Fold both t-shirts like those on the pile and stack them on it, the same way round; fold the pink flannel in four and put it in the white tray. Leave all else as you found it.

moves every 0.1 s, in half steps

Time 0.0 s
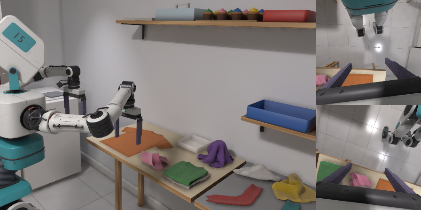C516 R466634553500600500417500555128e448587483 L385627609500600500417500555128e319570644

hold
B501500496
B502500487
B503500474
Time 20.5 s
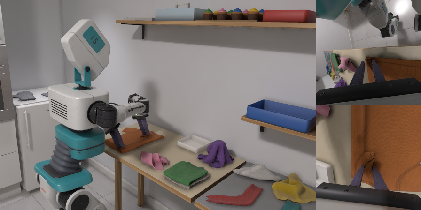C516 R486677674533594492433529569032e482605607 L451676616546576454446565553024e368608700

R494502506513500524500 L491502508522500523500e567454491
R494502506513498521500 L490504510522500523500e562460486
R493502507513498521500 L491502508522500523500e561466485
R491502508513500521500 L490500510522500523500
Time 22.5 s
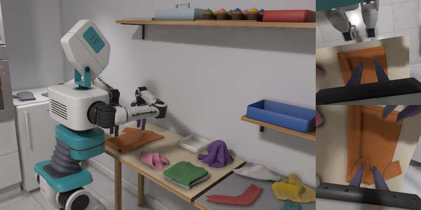C516 R477660666499599515428489569035e505602586 L434664645500600499429501570040e381581696

R508460448494500497500 L491468540
R503486483
hold
hold
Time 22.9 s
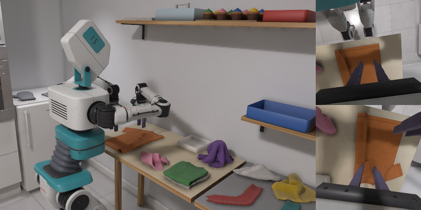C516 R478655659500599513428491569035e508600583 L433660650500600499429501570040e376579697

R478504480497500500500 L493500538
R457506459496500501500 L485500576500500500497
R448508453 L484502589500500500500
R449510457496500501500 L485502585
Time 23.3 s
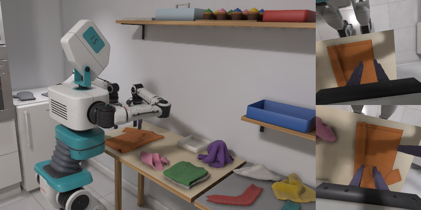C516 R470656652500599511428492569035e509600581 L431660663500600499429501570037e365582699

R451512459 L489502581
R451512464496500501497 L492502578e466506503
R454512467496500501500 L497504571e480500500
R454514470496500501500 L505502565501500501497
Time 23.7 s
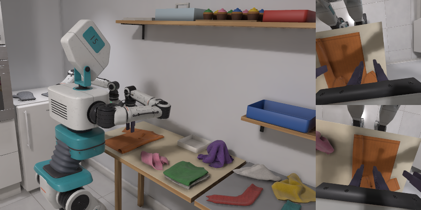C516 R460658645499600509429493570035e508602582 L429661678500600499429501570037e357584700

R455514474496500501500 L514504557
R456514478496500501500 L519504548
R452518485496500501500 L529508544501500499500
R445520495497500500500 L536510543
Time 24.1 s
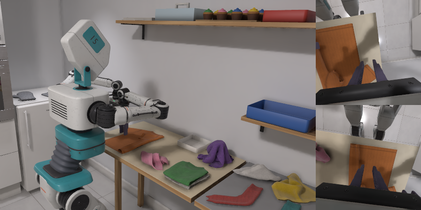C516 R449662639499600506429495570032e506604586 L434662691499600499429500570034e360585700

R435522508496500499500 L539516543
R426524516 L541522544
R421526522497500500500 L541528544
R422526526497500500500 L539530543e541514496
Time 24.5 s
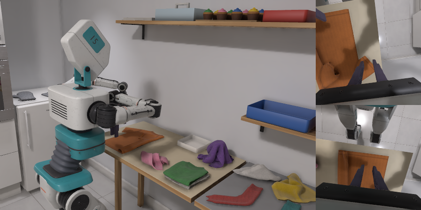C516 R435667642500600503429497570032e495606597 L441666700499600499429500570034e368588700

R428526529497500500500 L535530539e537510495
R436526526497500500500 L529530533
R453526521 L521528521
R469526514499500501500 L514526514
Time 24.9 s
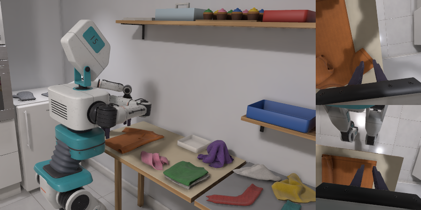C516 R420673647501600500429500570032e482608606 L448673708499600499429500570034e376592699

R484522507 L507524507
R496520504 L503522503
R499520501 L500520500
R499520501 L500520500
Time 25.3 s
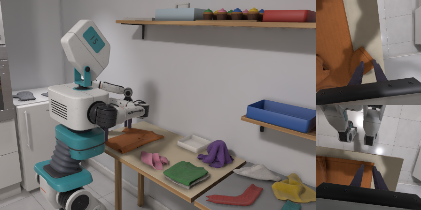C516 R417678649500600500429500570032e480611607 L450678709500600499429500570034e377594699

R499520501 L500520500
R500518500e494516500 L500518500
R500512500 L500510500
R500506500500500500497 L500506500500500500497
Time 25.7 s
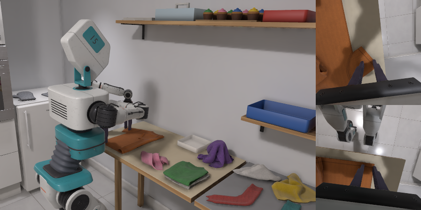C516 R417681649500600500429500570032e479613607 L450681709500600500429500570034e378596699

R500506500500500500496 L500506500500500500496
R500506500500500500508 L500506500500500500509
hold
hold
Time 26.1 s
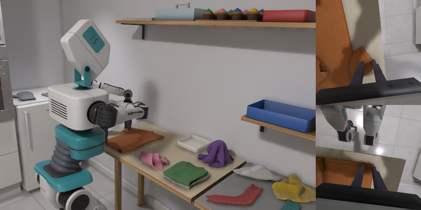C516 R417681649500600500429500570028e479613607 L450681709500600500429500570030e378596699

hold
hold
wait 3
R503506497500500500496 L501506499499500501495
R504506496500500500492 L503506497499500501490
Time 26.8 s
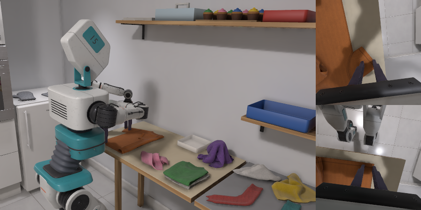C516 R417681649500600500429500570030e479613607 L450681709500600500429500570033e378596699

R504506496 L503506494
R507506496500500500490 L504506493500500500490
R506506497500500500495 L504506496500500500496
R504506496500500500493 L504506496499500499490
